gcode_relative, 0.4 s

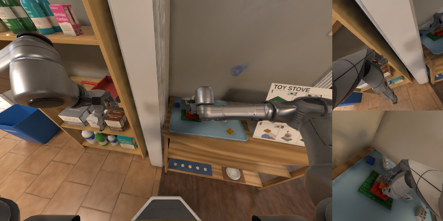R 626 -164 57, 1 -1 -100, 99 -13 1, 10, tips 16 37 134, 25 63 135, 6 63 135, -11 47 60. L 432 225 230, 0 0 -100, -100 0 0, 104, tips 9 10 133, 25 -112 135, 6 -113 135, -11 -113 131. Base. Camera 136 1 557, 70 0 -71, 0 -100 0

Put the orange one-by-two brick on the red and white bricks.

T1 G91 G1 X0.0 Y-0.5 Z-6.9 A0.0 B0.0 C0.0 S0.0
